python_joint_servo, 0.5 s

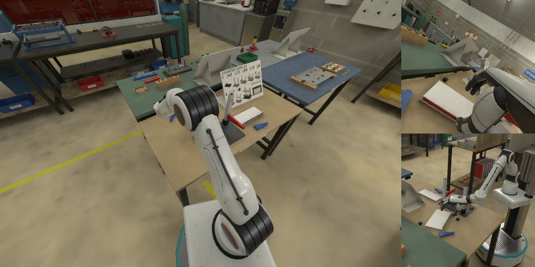R joints -21 41 89 -97 66 103, 791 66 102, 28 -30 -91, 62 -66 41, 80, tips 22 19 177, 33 120 178, 9 119 178, -14 57 94, -31 56 84. Torso joints 493. Base. Head -11 49. Camera 18 142 756, 64 -13 -76, -20 -98 0
arm.servo_j([-0.370, 0.717, 1.560, -1.695, 1.144, 1.806])
arm.gripper.move(0.080)
arm.move_thumb(0.022, 0.019, 0.177)
arm.move_index(0.033, 0.120, 0.178)
arm.move_middle(0.009, 0.119, 0.178)
arm.move_ring(-0.014, 0.057, 0.094)
arm.move_little(-0.031, 0.056, 0.084)
torso.move(0.493)
base.move(0.000, 0.000, 0.000)
head.move(-0.198, 0.860)

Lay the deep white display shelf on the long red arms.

arm.gripper.move(0.041)
arm.move_thumb(0.022, 0.036, 0.177)
arm.move_index(0.033, 0.096, 0.178)
arm.move_middle(0.009, 0.095, 0.178)
arm.move_little(-0.030, 0.056, 0.085)
